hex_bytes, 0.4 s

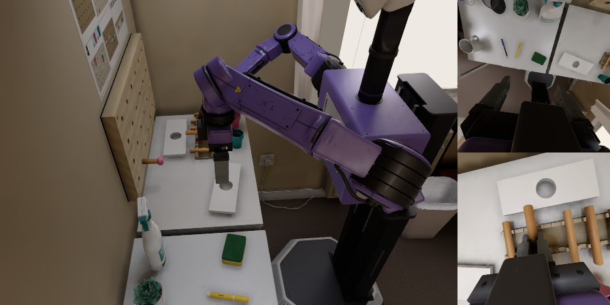R -131 907 1144, -43 90 -3, -6 0 100, 18. L -28 536 564, 0 100 0, -7 0 100, 94. Base. Camera 1723, -1 67 74, 100 2 0

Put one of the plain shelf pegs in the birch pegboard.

B6EA8663D800800800FFF800800800800800800000800800800
